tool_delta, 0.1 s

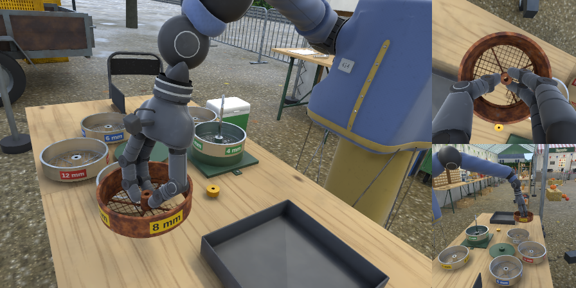R -89 322 399, -18 97 -15, -81 -6 59, 9, tips 0 -16 175, 15 16 177, -15 15 177. Camera 445, 4 46 88, 100 -9 0

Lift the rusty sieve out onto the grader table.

R510492549500502499491t500524488i500484493m500480491
